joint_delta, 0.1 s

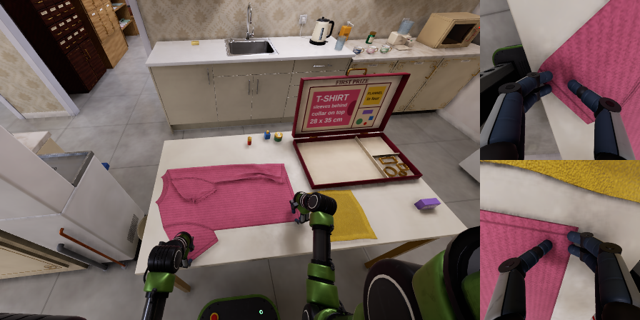R joints 18 -7 109 23 -69 143, 466 -308 18, 0 0 -100, -96 -29 0, 23, tips 0 -21 145, 12 19 146, -12 19 146. L joints -8 -29 126 5 -57 173, 343 178 18, 0 0 -100, 97 -24 0, 23, tips 0 21 145, 12 -20 147, -12 -20 146. Torso joints 644. Base. Head -6 49. Camera 109 -8 847, 66 -6 -75, -10 -100 0

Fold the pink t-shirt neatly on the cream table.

R500500498500502499501t500501501i500499501m500499501 L500500497500503500500t500498500i500502500m500502500 B500500500
